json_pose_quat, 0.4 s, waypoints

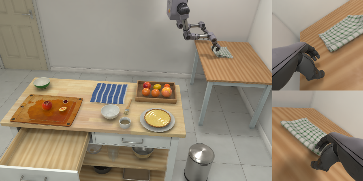R 541 -139 95, -8 18 -98, 98 20 -4, 44, tips 15 18 124, 23 76 125, 5 77 125, -11 40 66, -27 38 60. L 542 237 94, -5 -12 -99, -99 10 4, 44, tips 15 -18 124, 23 -76 125, 5 -76 125, -11 -40 66, -27 -37 59. Base. Camera -674 -2875 1452, 6 81 -58, 100 -6 2
{"right": {"position": [0.541, -0.139, 0.095], "rotation": [0.088, -0.629, -0.771, -0.045], "gripper": 0.044, "thumb": [0.015, 0.018, 0.124], "index": [0.023, 0.076, 0.125], "middle": [0.005, 0.077, 0.125], "ring": [-0.011, 0.040, 0.066], "little": [-0.027, 0.038, 0.060]}, "left": {"position": [0.542, 0.237, 0.094], "rotation": [0.059, 0.670, -0.740, 0.026], "gripper": 0.044, "thumb": [0.015, -0.018, 0.124], "index": [0.023, -0.076, 0.125], "middle": [0.005, -0.076, 0.125], "ring": [-0.011, -0.040, 0.066], "little": [-0.027, -0.037, 0.059]}, "base": [0.000, 0.000, 0.000]}

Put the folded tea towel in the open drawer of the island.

{"right": {"position": [0.555, -0.137, 0.091], "rotation": [0.081, -0.633, -0.767, -0.060], "gripper": 0.051, "thumb": [0.015, 0.014, 0.124], "index": [0.023, 0.079, 0.125], "middle": [0.005, 0.079, 0.125], "ring": [-0.012, 0.040, 0.066], "little": [-0.027, 0.038, 0.059]}, "left": {"position": [0.557, 0.212, 0.089], "rotation": [0.053, 0.657, -0.751, 0.038], "thumb": [0.015, -0.017, 0.124], "ring": [-0.012, -0.040, 0.066], "little": [-0.027, -0.038, 0.059]}}
